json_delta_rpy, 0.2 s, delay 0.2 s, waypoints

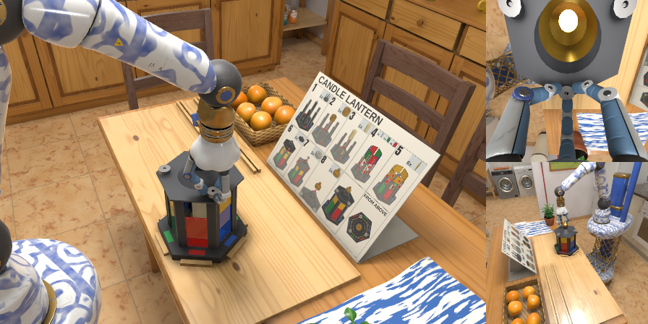R 452 -113 205, 4 11 -99, 58 -81 -6, 19, tips 0 -18 145, 15 9 145, -14 9 144. Base. Camera -13 -537 763, 63 48 -61, 62 -78 3

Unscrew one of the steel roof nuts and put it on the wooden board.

{"arm": {"position": {"x": -0.1, "y": -0.1, "z": -1.0}, "rotation": {"roll": -4.4, "pitch": -4.0, "yaw": 50.7}, "grip": 0.03, "thumb": {"thumb_x": 0.0, "thumb_y": 20.0, "thumb_z": -10.5}, "index": {"index_x": -22.5, "index_y": -14.5, "index_z": -15.5}, "middle": {"middle_x": 21.5, "middle_y": -13.5, "middle_z": -13.5}}, "base": {"forward": -0.2, "left": -0.2, "turn_left": 0.0}}
